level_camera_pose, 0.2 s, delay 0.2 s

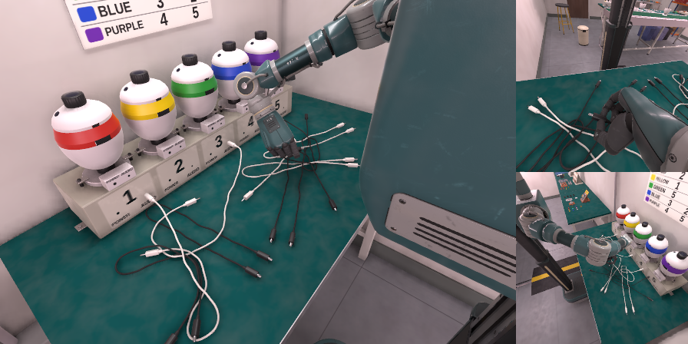R 88 460 655, 42 89 18, 24 8 -97, 0, tips 18 36 106, 19 56 109, 7 45 63, -10 43 56, -22 42 51. Base. Camera 538, -2 62 78, 100 3 0
R522615414542589518524508403000t500500500i500500500m500500500r500500500l500500500 B500500500

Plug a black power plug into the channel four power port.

R514615422521589541574512434000t503524484i505477482m500500499l501499501
